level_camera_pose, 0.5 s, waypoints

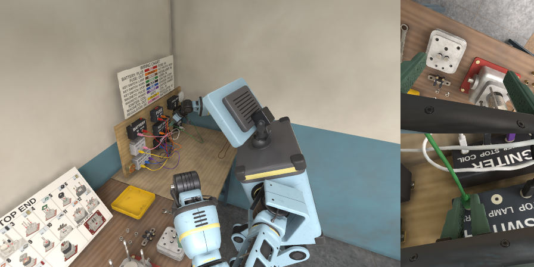R -183 709 1287, -58 79 22, -37 -1 -93, 11. L -25 642 426, 0 100 0, -19 0 -98, 110. Base. Camera 870, 2 52 85, 100 -4 0
R454677572442579522463499407011 L494660356500600500481500402110 B500500500

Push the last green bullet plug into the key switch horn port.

R455677571443579522463499407026
